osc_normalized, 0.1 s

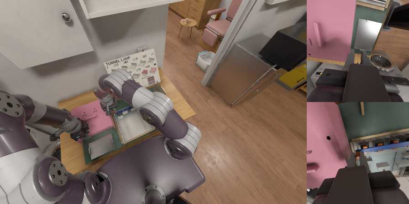R 483 45 98, -1 0 -100, -1 -100 0, 14. L 350 214 179, 0 0 -100, -100 1 0, 23. Base. Camera 5 -30 829, 48 -25 -84, -45 -89 0

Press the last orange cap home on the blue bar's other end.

[0.002, 0.000, -0.010, 0.000, 0.000, 0.000, 0.99, 0.000, 0.000, 0.000, 0.000, 0.000, 0.000, 0.52, 0.000, 0.000, 0.000]
